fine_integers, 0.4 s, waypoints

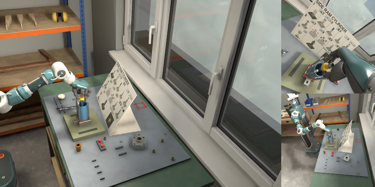R 650 -417 1006, 0 0 -100, 100 0 0, 24, tips 15 26 125, 24 65 125, 7 65 125, -10 42 56, -22 42 51. Base. Camera 323 -1708 1920, 40 73 -56, 90 -44 6
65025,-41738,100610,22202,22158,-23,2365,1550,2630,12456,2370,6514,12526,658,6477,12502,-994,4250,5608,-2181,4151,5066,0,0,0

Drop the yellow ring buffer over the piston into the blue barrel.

65113,-41735,97849,22179,22232,-45,866,1789,4052,12134,2256,5658,12299,631,5872,12297,-1005,4274,5603,-2111,4068,5109,15,2,0
